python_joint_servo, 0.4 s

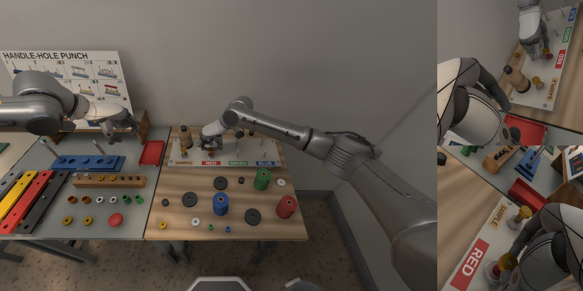R joints 58 28 -60 88 80 -60 -30, 637 32 58, 0 0 -100, 1 100 0, 8, tips 17 33 121, 18 68 122, 7 47 77, -11 43 68. L joints 84 92 -97 131 79 -30 17, 549 299 223, 0 0 -100, -70 71 0, 12, tips 16 -31 122, 18 -71 123, 7 -47 80, -11 -43 71. Torso joints 752. Base. Head 0 48. Camera 136 2 648, 67 0 -75, 0 -100 0
right.servo_j([1.007, 0.490, -1.045, 1.530, 1.402, -1.042, -0.518])
right.gripper.move(0.008)
right.move_thumb(0.017, 0.033, 0.121)
right.move_index(0.018, 0.068, 0.122)
right.move_middle(0.007, 0.047, 0.077)
right.move_ring(-0.011, 0.043, 0.068)
left.servo_j([1.466, 1.601, -1.701, 2.289, 1.371, -0.531, 0.303])
left.gripper.move(0.012)
left.move_thumb(0.016, -0.031, 0.122)
left.move_index(0.018, -0.071, 0.123)
left.move_middle(0.007, -0.047, 0.080)
left.move_ring(-0.011, -0.043, 0.071)
torso.move(0.752)
base.move(0.000, 0.000, 0.000)
head.move(-0.002, 0.837)

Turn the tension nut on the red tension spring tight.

right.servo_j([0.969, 0.511, -1.056, 1.618, 1.231, -0.998, -0.252])
right.gripper.move(0.000)
right.move_thumb(0.019, 0.057, 0.112)
right.move_index(0.022, 0.046, 0.111)
right.move_middle(0.007, 0.047, 0.072)
right.move_ring(-0.011, 0.044, 0.063)
left.servo_j([1.466, 1.604, -1.701, 2.294, 1.367, -0.531, 0.307])
left.gripper.move(0.013)
left.move_middle(0.006, -0.047, 0.080)
